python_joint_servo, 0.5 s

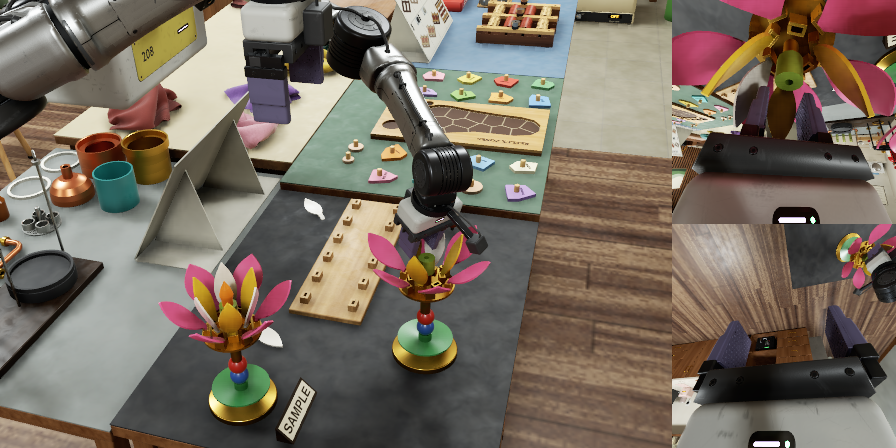R joints 111 64 -86 101 104 -110 40, 469 -389 650, 0 0 -100, 0 100 0, 94. L joints 70 -8 -98 44 84 -91 -165, 540 -52 234, -24 21 -95, -64 -77 0, 36. Torso joints 553. Base. Camera 761 -1086 975, -28 78 -55, 95 31 -5
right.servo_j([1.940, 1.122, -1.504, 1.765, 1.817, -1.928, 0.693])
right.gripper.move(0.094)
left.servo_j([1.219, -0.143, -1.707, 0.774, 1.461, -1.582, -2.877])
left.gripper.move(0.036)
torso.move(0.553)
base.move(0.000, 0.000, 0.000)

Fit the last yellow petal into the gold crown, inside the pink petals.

left.servo_j([1.198, -0.159, -1.711, 0.732, 1.449, -1.564, -2.899])
left.gripper.move(0.029)
